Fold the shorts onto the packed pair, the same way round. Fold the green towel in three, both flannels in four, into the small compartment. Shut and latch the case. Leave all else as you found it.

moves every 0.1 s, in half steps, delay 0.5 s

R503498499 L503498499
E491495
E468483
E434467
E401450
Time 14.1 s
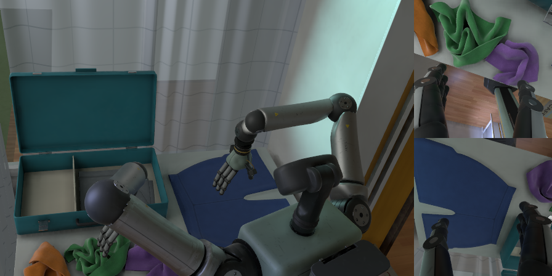C536 R559765550500600500415500447126t500425645i523574647m500574647r477574647e633676550 L466787488500600499585500553126t500576645i523426647m500426647r477426647e467676423

E377437
E366431
E370433
E387442
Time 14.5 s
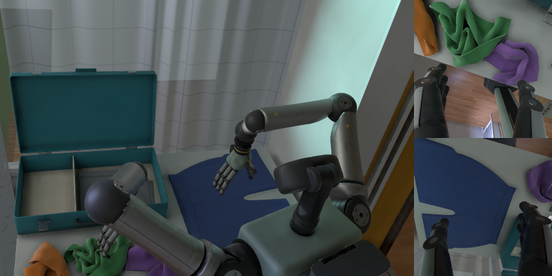C536 R559765550500600500415500447126t500425645i523574647m500574647r477574647e633676550 L466787488500600499585500553126t500576645i523426647m500426647r477426647e467676423

E418458
hold
hold
hold
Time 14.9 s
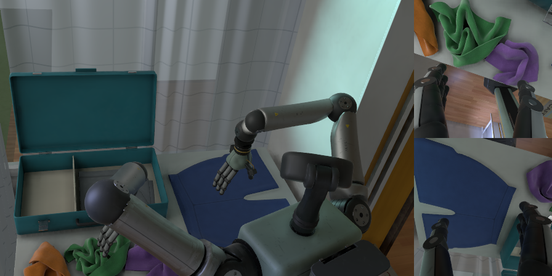C536 R559765550500600500415500447126t500425645i523574647m500574647r477574647e633676550 L466787488500600499585500553126t500576645i523426647m500426647r477426647e467676423

hold
hold
hold
hold
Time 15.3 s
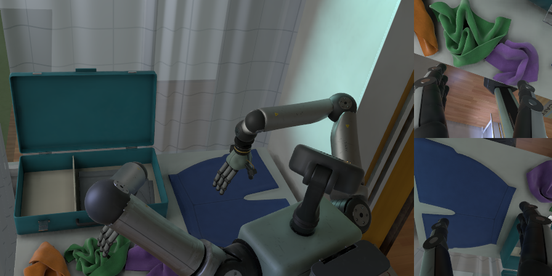C536 R559765550500600500415500447126t500425645i523574647m500574647r477574647e633676550 L466787488500600499585500553126t500576645i523426647m500426647r477426647e467676423

E505502
E524510
E555523
E589538
E617550
E631556
E630555
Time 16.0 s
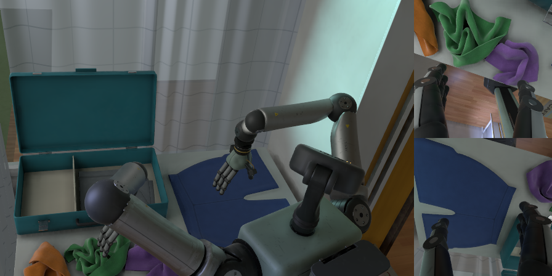C536 R559765550500600500415500447126t500425645i523574647m500574647r477574647e633676550 L466787488500600499585500553126t500576645i523426647m500426647r477426647e467676423

E614548
E585536
hold
hold
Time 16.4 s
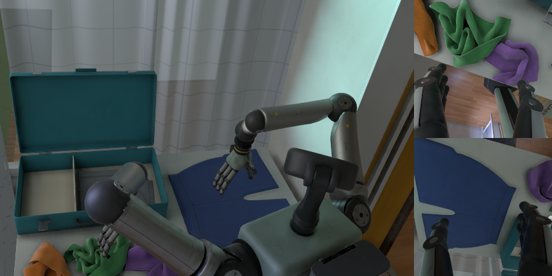C536 R559765550500600500415500447126t500425645i523574647m500574647r477574647e633676550 L466787488500600499585500553126t500576645i523426647m500426647r477426647e467676423

hold
hold
hold
hold
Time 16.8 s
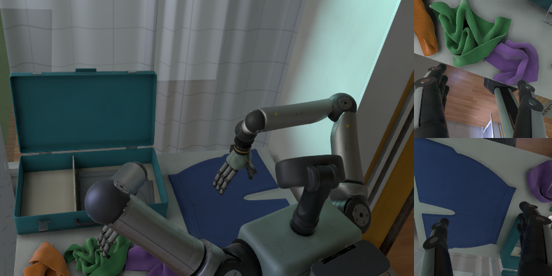C536 R559765550500600500415500447126t500425645i523574647m500574647r477574647e633676550 L466787488500600499585500553126t500576645i523426647m500426647r477426647e467676423

hold
hold
L501498498
L498496495502496501500
L492494493502492501500
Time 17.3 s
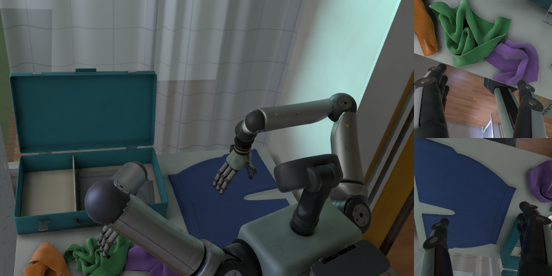C536 R559765550500600500415500447126t500425645i523574647m500574647r477574647e633676550 L466787488500600499585500553126t500576645i523426647m500426647r477426647e467676423

L489492489502490501500
L486488488502488501500
L483488484504484500500e501498477
L480488481504480500500e501498470
L479486478506478500500e501502466
L478486476507476499500e499506461
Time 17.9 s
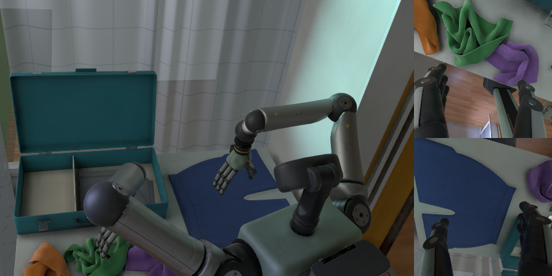C536 R559765550500600500415500447126t500425645i523574647m500574647r477574647e633676550 L465786487500600500583500556126t500576645i523426647m500426647r477426647e466676421

L476486473508474497500e500508457
L477488471508472497500e499512454
L480490470509470495500e499514454
L482492471509468493500e500518452
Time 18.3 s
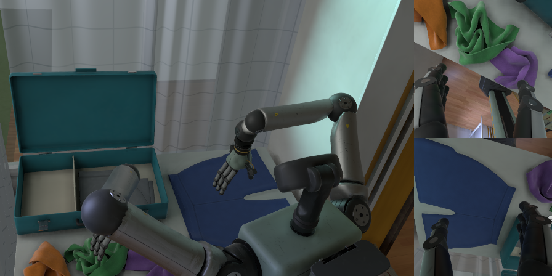C536 R559765550500600500415500447126t500425645i523574647m500574647r477574647e633676550 L460784484500600503575498566126t500576645i523426647m500426647r477426647e466676416

R503500499 L483494472510466491500e499524450
L488498471509466489500e498530447
L493500474509464489500e497536449
L498504478510464487500e497540449
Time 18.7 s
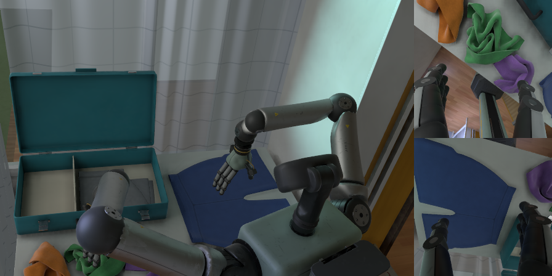C536 R559765550500600500415500447126t500425645i523574647m500574647r477574647e633676550 L455782478501600509560492580126t500576645i523426647m500426647r477426647e466678405

L505508483511466483500e497546454
L511512489512466481500
L515516495511468479500
L522516505512470477500e491562468
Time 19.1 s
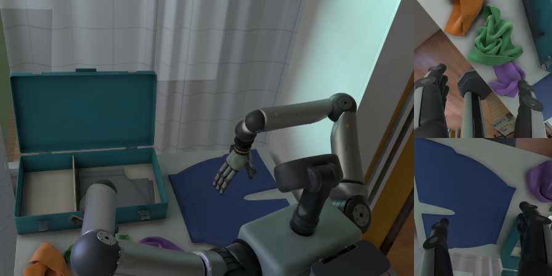C536 R559765550500600500415500447126t500425645i523574647m500574647r477574647e632676550 L452781473506598518536481591126t500576645i523426647m500426647r477426647e466684392

L530518512511472474500e488568476
L537518520509474473500e486574481
L543518528509478473500e485574494
L550516537508482471500e481578503
